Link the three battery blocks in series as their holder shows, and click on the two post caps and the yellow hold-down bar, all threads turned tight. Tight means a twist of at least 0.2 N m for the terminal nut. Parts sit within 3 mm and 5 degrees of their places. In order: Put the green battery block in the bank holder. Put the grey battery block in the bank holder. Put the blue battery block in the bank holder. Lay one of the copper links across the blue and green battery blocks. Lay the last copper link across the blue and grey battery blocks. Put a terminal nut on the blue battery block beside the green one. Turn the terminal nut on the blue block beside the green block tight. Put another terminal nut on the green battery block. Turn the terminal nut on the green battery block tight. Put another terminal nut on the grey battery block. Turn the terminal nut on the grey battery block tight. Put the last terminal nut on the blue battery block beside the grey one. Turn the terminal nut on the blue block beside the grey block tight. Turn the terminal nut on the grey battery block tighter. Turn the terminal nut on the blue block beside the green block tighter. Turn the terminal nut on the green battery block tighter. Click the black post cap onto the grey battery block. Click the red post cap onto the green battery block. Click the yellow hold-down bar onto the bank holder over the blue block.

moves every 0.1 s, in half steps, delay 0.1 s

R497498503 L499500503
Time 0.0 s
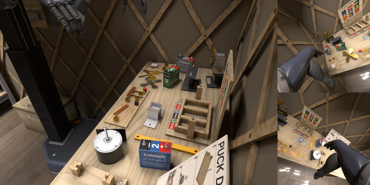C535 R443538397501600501587499451096t515488623i521606624m504606625r487607622l472604602e360525375 L491551513500600500402500521096t515512623i521394624m504394625r487393622l472396602e415547491

B502498499
L497498503 B508493497
R500500500 B516485494
B524478492
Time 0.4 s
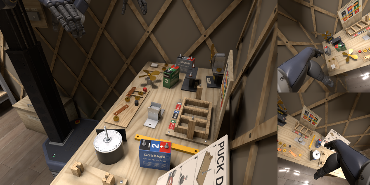C535 R444538393501600500586499450096t515488623i521606624m504606625r487607622l472604602e362525371 L493550509500600500402500522096t515512623i521394624m504394625r487393622l472396602e418547487

B532472489
L504502492 B538467487
B542462485
B545459484
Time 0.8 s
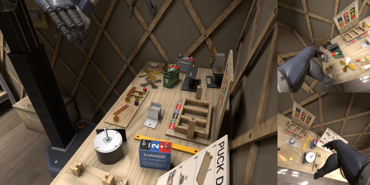C535 R454539371501600501584500446096t515488623i521606624m504606625r487607622l472604602e369525353 L507551485500600500403500525096t515512623i521394624m504394625r487393622l472396602e430547467

B547457484
B548456483
B547456483
B546458484
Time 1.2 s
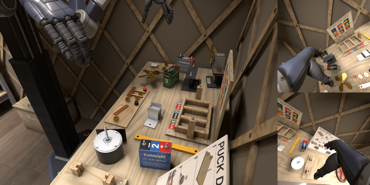C535 R463538342501600501582500442096t515488623i521606624m504606625r487607622l472604602e377525329 L522551453500600500405500530096t515512623i521394624m504394625r487393622l472396602e444547440

B543461485
B539465486
B533470488
B527476490
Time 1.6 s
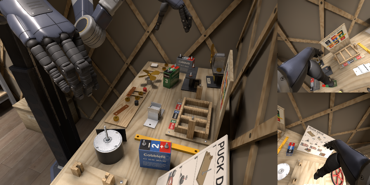C535 R469539318501600501579500439096t515488623i521606624m504606625r487607622l472604602e384525309 L533551426500600501406500535096t515512623i521394624m504394625r487393622l472396602e455547416

B520482493
B512489496
hold
hold
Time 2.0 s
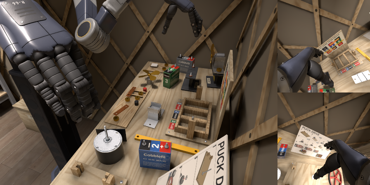C535 R471539310501600501578500438096t515488623i521606624m504606625r487607622l472604602e385525302 L537551417500600501407500536096t515512623i521394624m504394625r487393622l472396602e458547408

hold
hold
hold
hold
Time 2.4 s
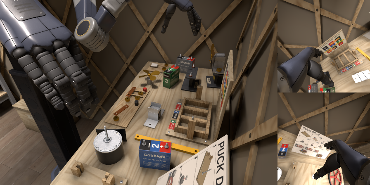C535 R471538311501600500578499438096t515488623i521606624m504606625r487607622l472604602e385525302 L536550419500600500407500536096t515512623i521394624m504394625r487393622l472396602e458547409

hold
Li501500500r500511501l500502501
L497498510i502500500m501500500r500542494l502524507
R496496508 Li502500500m502500500r502563467l506554496
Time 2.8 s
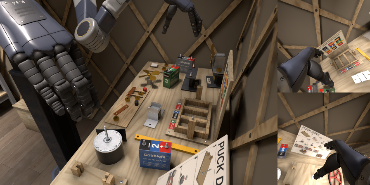C535 R471538311501600501578500438096t515488623i521606624m504606625r487607622l472604602e385525302 L536550418500600500407500536096t515512623i522395624m504394625r487411622l472403606e458547409

Lr503550448l507560468
Ll505538455
Ll501511465
Ll500500486
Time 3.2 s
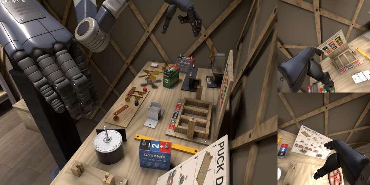C535 R471538311501600500578500438096t515488623i521606624m504606625r487607622l472604602e385525302 L536551418500600500407500536096t515512623i523394624m506394625r490461571l479462566e458547409

Lr500499495l500499494
L498506511500508500500
L500516523500520500500
L502532542500536500500
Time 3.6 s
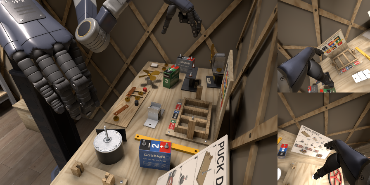C535 R471538311501600501578499438096t515488623i521606624m504606625r487607622l472604602e385525302 L536552420500600501409500542096t515512623i523394624m506394625r490460566l479461560e460548410

L502546556498552501500
L505552564498560501500
L505554568500562500500e564512544
R499498503 L503554569500562500500e562498540
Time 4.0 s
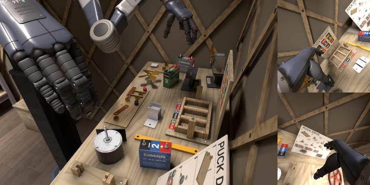C535 R471538311501600500578500438096t515488623i521606624m504606625r487607622l472604602e385525302 L537564433500600501436499576096t515512623i523394624m506394625r490460566l479461560e472551418

L503554569500562500500e563446512
L504552566500562500500e567402498
L502552561500564500500e571402516
L501552563499566498500e571428541
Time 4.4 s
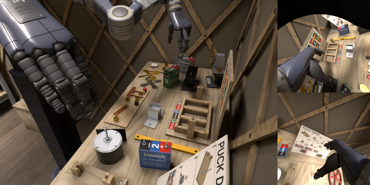C535 R471538311501600501578499438096t515488623i521606624m504606625r487607622l472604602e385525302 L538576447499600500478500597096t515512623i523394624m506394625r490460566l479461560e487535421

L502552567499564498500e563456552
L505554568500562500500e555476561
L504554566502564499500e547492564
L503556564501562497500e537512563
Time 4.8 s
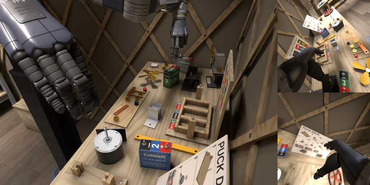C535 R471538311501600500578499438096t515488623i521606624m504606625r487607622l472604602e385525302 L540588462499600500527500596096t515512623i523394624m506394625r490460566l479461560e499529434

L503558563499560498500e529528564
L501562552500550500500e518536557
L500564538500536500500e507540544
L499558522500520500500e502532531
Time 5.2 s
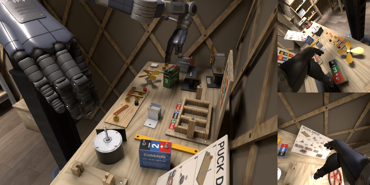C535 R471538311501600500578499438096t515488623i521606624m504606625r487607622l472604602e385525302 L540602473499600500560501580096t515512623i523394624m506394625r490460566l479461560e504536446

L497548510500508500500e500522519
L499530503501502497500
L498510501
hold
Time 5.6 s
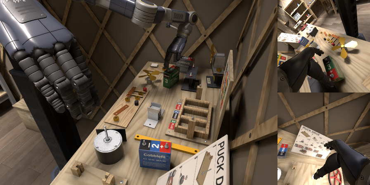C535 R471538311501600500578499438096t515488623i521606624m504606625r487607622l472604602e385525302 L541609474500600500563500577096t515512623i523394624m506394625r490460566l479461560e504539448

hold
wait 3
L497498503
hold
hold
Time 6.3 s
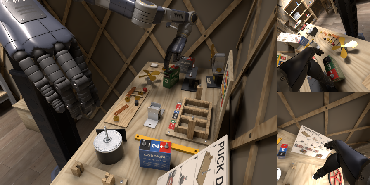C535 R471538311501600500578500438096t515488623i521606624m504606625r487607622l472604602e385525302 L540609474500600500563500577096t515512623i523394624m506394625r490460566l479461560e504539448

Lt500502500i499499500m499497500
Lt499506498i499491496m498491499
Lt499506498
hold
hold
